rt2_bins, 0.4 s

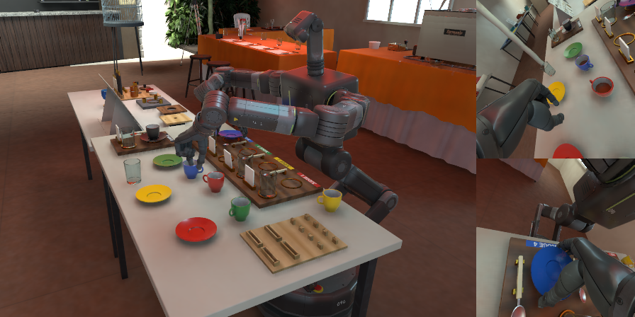R 279 -260 50, -4 0 -100, -87 50 4, 96, tips 15 -17 121, 21 110 122, 4 108 125, -13 105 122, -28 101 103. L 619 182 154, 0 0 -100, -36 93 0, 8, tips 15 -30 125, 15 -63 126, 6 -44 74, -10 -40 66, -22 -39 60. Base. Camera 976 1143 622, -42 -81 -40, -89 46 1

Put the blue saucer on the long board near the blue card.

0 128 128 127 128 128 128 2 128 128 128 128 128 128 128 128 128 128 128 128 128 128 128 128 128 128 128 128 128 233 128 128 128 128 128 128 128 128 128 128 128 128 128 128 128 128 128 128
